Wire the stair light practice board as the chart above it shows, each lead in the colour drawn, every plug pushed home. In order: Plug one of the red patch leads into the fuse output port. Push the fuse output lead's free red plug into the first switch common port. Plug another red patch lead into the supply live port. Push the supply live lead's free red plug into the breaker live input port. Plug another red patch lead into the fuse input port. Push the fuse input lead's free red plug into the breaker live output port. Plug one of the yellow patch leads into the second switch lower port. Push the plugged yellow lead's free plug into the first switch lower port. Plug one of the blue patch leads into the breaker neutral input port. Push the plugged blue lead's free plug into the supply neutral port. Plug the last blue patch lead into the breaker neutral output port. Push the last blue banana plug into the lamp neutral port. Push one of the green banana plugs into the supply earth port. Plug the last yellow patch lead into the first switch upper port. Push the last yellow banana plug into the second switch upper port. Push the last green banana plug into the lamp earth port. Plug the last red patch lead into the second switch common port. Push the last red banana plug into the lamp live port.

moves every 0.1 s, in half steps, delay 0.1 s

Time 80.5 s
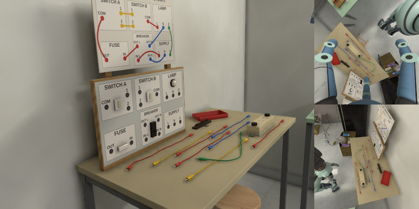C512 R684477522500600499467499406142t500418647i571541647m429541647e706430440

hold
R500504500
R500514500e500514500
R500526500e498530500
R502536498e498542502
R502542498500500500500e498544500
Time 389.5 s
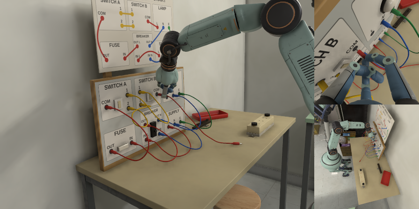C512 R505544511487580558581543459012t500528602i506501642m493501642e589480434

Rt500500498
hold
hold
hold
hold
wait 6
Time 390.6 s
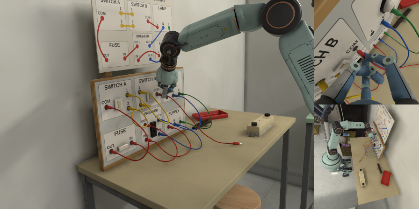C512 R505544511487580558581543459012t500528600i506501642m493501642e589480434

hold
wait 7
R498496502
R496494502
R494496503
R493500505
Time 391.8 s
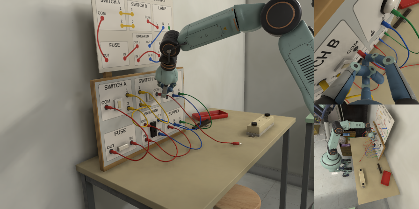C512 R504544511487580558581543459012t500528600i506502642m493501642e588480434

R496502504506496505500
R500502502511494511500
R502500500514492518500
R502500500518490520500
R502500498520490520500
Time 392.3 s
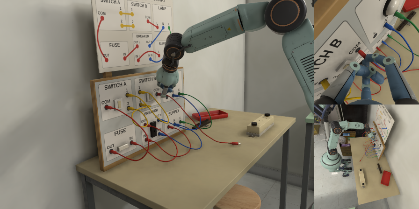C512 R503544512479575563579551466012t500528600i507502642m493502643e592479432

R502500498518490520500
R502502498514492518500
R500502500512492515500
Rt500499499
R500500500
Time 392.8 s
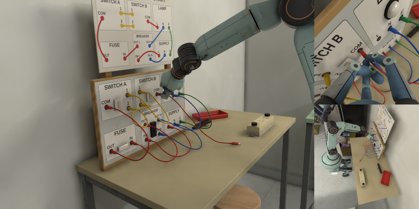C512 R504544511461559571571568481013t500528600i507503643m493503643e599476428

hold
hold
Rt500501501
hold
hold
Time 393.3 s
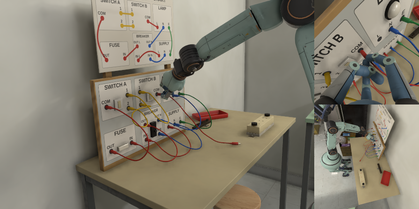C512 R504544511460559571570569482012t500527599i507502642m493502643e600475428

R494500503
R487500507
R483498510
R480498514
R480498514
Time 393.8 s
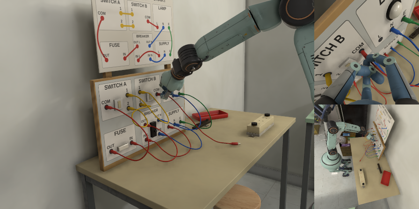C512 R502543512461559571570569482014t500528600i507504643m493504643e598476429

R480496514t500499500
hold
R487502513502498502500t500500501
R495506508
R504510502
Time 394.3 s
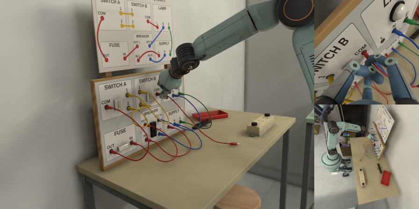C512 R501542512461559571570569482018t500528600i507509643m492509644e597476429

R502508502t500500502m513492492
R500504502
hold
hold
hold
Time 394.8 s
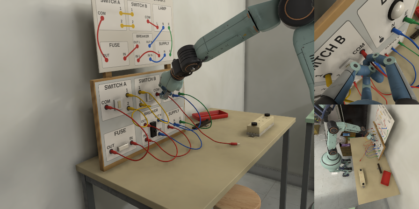C512 R502544512460558571570569482013t500528603i507503642m493503643e598476429

hold
hold
Rt500500498i507504500m493504500
Rt500500499i507504499m493504499
hold
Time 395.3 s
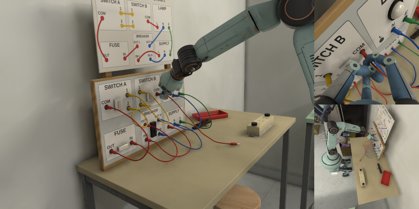C512 R502544512460558571570569483014t500528602i507503642m493504642e598476429

Rt500500501i509505501m491505501
Ri505503504m495503504
R500500500t500500498i501501503m499501503
Ri497499502m502499502
Ri498499502m502499502
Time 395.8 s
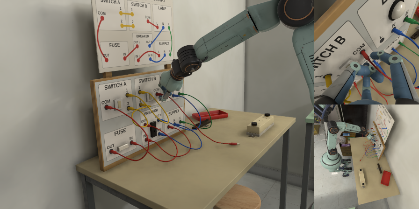C512 R502544512460558571570569483029t500528602i517509644m483509645e598476429

Ri499500502
hold
Rm501500500
Rt500500501
R500496498t500500502
R503482492500502504500t500500502
R510466483499506510500
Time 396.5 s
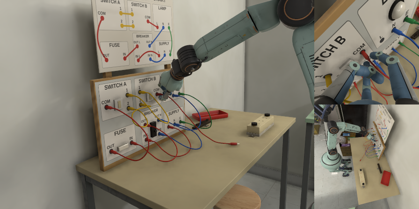C512 R502544512460558571570569483026t500528601i515509647m485509646e598476429

R527458469492514519500t500500501
R545456458485524527500
R563474458479534526500
R574498465475540524500
R575512474475544524500
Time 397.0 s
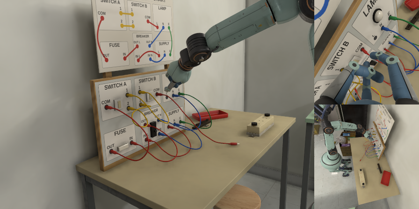C512 R511534504462558572551578464026t500528602i515509647m485509646e610473422

R573518477476546522500
R568522481476548522500
R564524485476550520500
R562528488478550516500
R555534490480550514500
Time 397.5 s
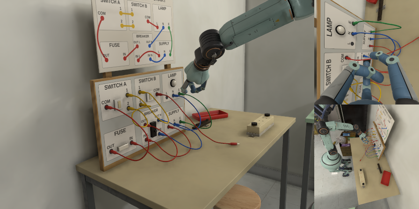C512 R531539498480568571512573433026t500528602i515509647m485509646e619472418

R551540493481552512500
R547542497481554510500
R542546500483554506500
R538548502485554505500
R534552504488554503500
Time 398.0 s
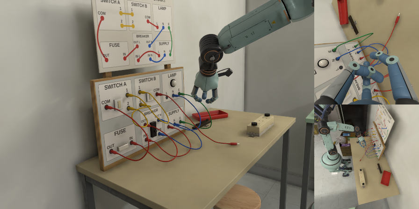C512 R546550497505578562469560426026t500528603i515509647m485509646e615472419

R532554505488554501500
R527556509490554497500
R525560511492556495500
R523562510493556493500
R525562511495554491500
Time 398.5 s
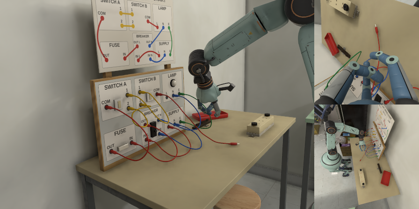C512 R555565498533584544434554447026t500528603i515509647m485509646e600475428

R525568513497554490500
R525572513497552488500
R521572510495546487500
R515566508497538488500
R508552505497524490500
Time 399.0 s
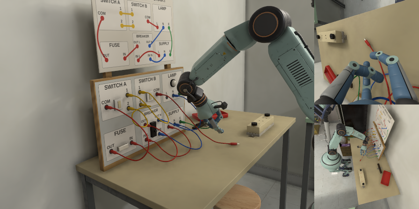C512 R563584500557580517422560481026t500528602i515509647m485509646e583486443

R502538500497510494500
R500520500498504496500
hold
hold
hold
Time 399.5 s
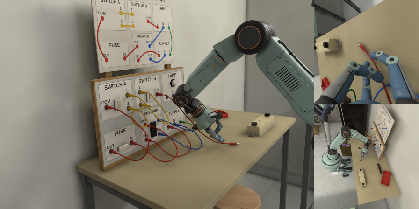C512 R564593500564576508424565490026t500528602i515509647m485509646e577493450

hold
hold
R516506504500502496500
R529514507501504490500
R533518507501504488500
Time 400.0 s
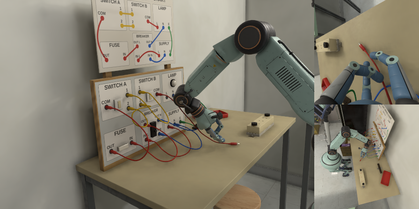C512 R565593501565576508425565490026t500528603i515509647m485509646e577493450

R531518507501504490500
R524520504
R512524501500502498500
R502524500
R498520500
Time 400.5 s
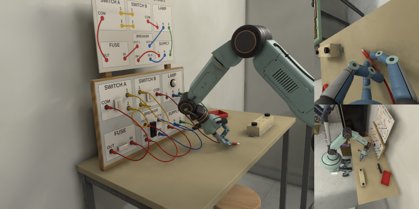C512 R572598502570571507430571493026t500528603i515509647m485509646e575496454

R500512500
Ri500503501m500503501
Ri500507502m500506502
Ri500510502m499509503
Ri501513503m499511503
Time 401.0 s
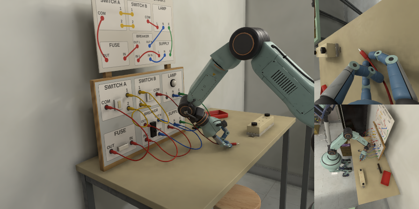C512 R572601502570571507429571493024t500528602i515506646m485506646e574497455

Ri501515503m499513503
Ri501516503m499515503
Ri493497500m507497500
Ri486492492m514492492
R500510500
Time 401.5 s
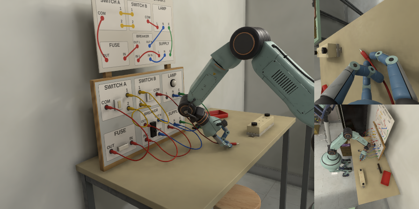C512 R572600502570571507430571493024t500528602i514508647m486508647e574497454

Ri493497495m507497495
Ri493501497m506500497
Ri493500497m507500497
Rt500500498i492499497m508499497
hold
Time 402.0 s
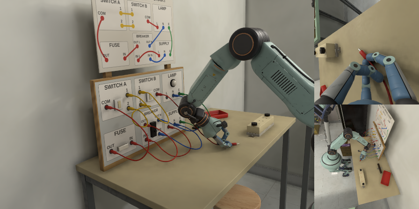C512 R572601502570571507429571493014t500528603i508503643m492502643e574497455

hold
hold
Rt500500499i485495490m515495490
hold
Rt500500501i486496491m514496491
hold
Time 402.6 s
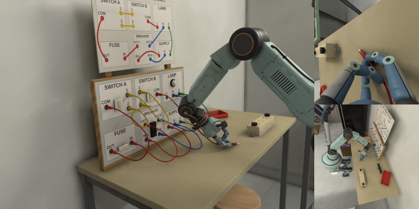C512 R572601502570571507429571493013t500528600i508500642m492500642e574497455

Ri487498493m513498493
hold
hold
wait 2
R500480500502496502500
R500460498503488506500
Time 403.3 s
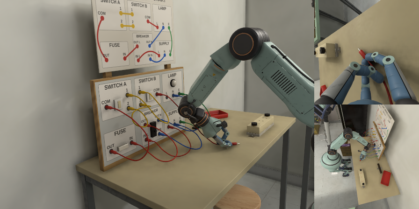C512 R572601502570571507429570493013t500528602i508500642m492500642e574497455

R496444496501476510500
R490438497497464512500
R484436496497454512500
R480438496497448510500
R478440496497444508500
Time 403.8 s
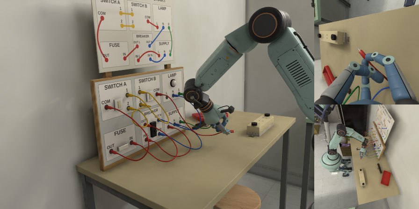C512 R569585502557578527429563469013t500528602i508500642m492500642e585485443

R476446496497444506500
R476448496498444504500
R476450496500444502500
R476454496502446500500
R472454495504444498500
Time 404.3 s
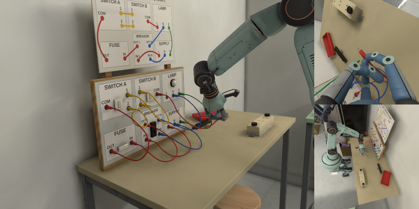C512 R562571502533580550452560436013t500528602i508500642m492500642e600475429

R472456495505444494500
R472458497507446493500
R468460499507444491500
R466464496509446489500
R460468500509446489500
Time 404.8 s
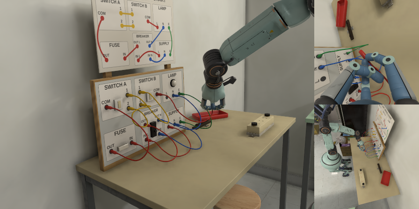C512 R553559501507576565495565424013t500528602i508500642m492500642e613472420

R457472504509448487500
R453476511514448481500
R450482521514450479500
R449488531514452477500
R448492537517452476500
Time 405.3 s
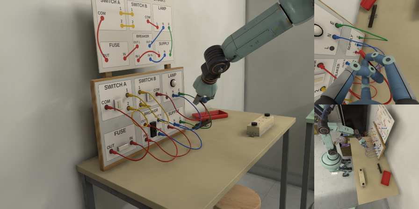C512 R539552504485569571541570441013t500528602i508500642m492500642e616472418

R445496545519452474500
R444498551519456474500
R447500547516464478500
R453500541514472483500
R467500531509482491500
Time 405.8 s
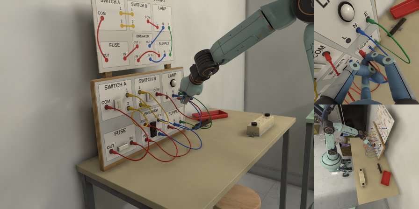C512 R524551516472563573574563474013t500528602i508500642m492500642e606474424

R480500518
R491498509
hold
hold
hold
hold
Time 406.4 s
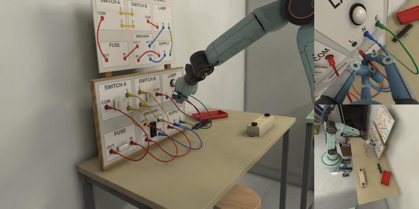C512 R520551520470561573576561480013t500528602i508500642m492500642e602475427

R495502506502498500500
R491502513504496502500
R489502513
R491500509
R491498507
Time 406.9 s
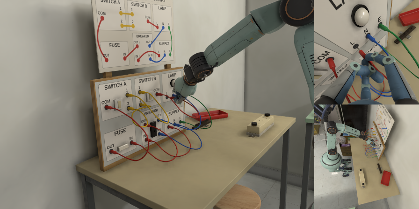C512 R518552522468560573576562482013t500528602i508500642m492500642e601475429

R491498507
R491500507
R491500507
hold
R498500502
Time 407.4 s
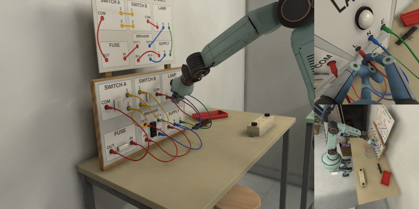C512 R516551524468560573576562482013t500528602i508500642m492500642e599476430

hold
hold
hold
hold
R496500504
R491498507
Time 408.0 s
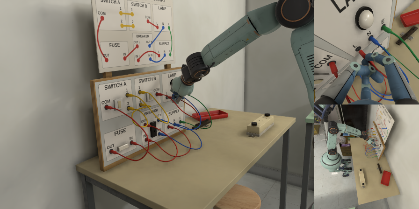C512 R516551524468560573576563482013t500528602i508500642m492500642e598476430

R487498509
R487500509
R487498511
R485498512
R485500512
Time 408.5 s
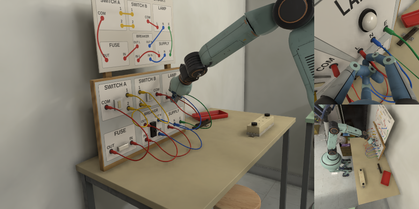C512 R514551525468560573576562482014t500528602i508502643m492502643e597477432

R485498510
Ri487494492
hold
R498504504t500500498i487493492
R506508499
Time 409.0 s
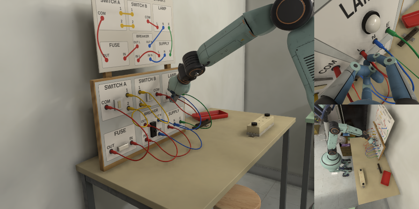C512 R513550526468560573576562482015t500528602i508505643m492505643e596478432

R506506499
hold
hold
Ri505503500m495503500
Rt500500501i507504499m493504499
Rt500500502
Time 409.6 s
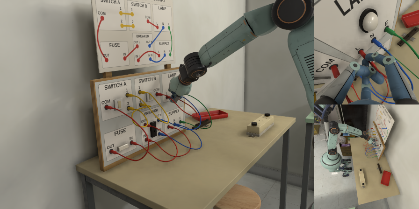C512 R514551525468560573576563482014t500528600i508501642m492501642e597477432

Ri507504499m493505499
Ri505505503m495505503
Rt500500498i501503503m499503503
Ri497502503m502501503
Ri498501502m502501502
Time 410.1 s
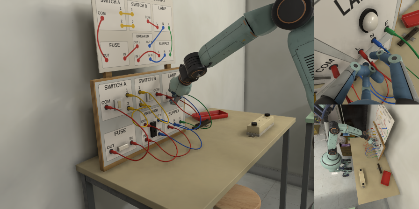C512 R514551525468560573576563482028t500528601i517507643m483508644e597477432

Ri499501502m501501502
hold
Rt500500501
hold
R500498498t500500502
R503484490500500502500t500500502
R510468481501502506500
